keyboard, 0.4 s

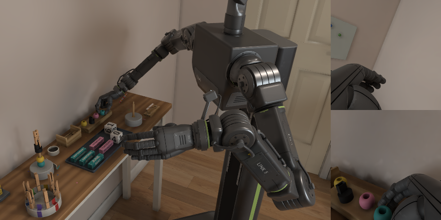R -265 813 1385, -13 74 -66, -98 0 20, 19, tips 13 25 104, 20 56 105, 5 58 105, -8 34 55, -18 33 49. L -32 402 596, -75 37 54, 63 17 76, 81, tips 13 10 103, 18 -89 104, 3 -89 105, -11 -90 102, -24 -88 86. Base. Camera 853, 2 49 87, 100 -5 0

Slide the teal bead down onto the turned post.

R> r12 w1 x15 thumb -1 -5 2 index 0 1 0 middle 0 1 1 ring 0 0 -3 little 0 0 -2
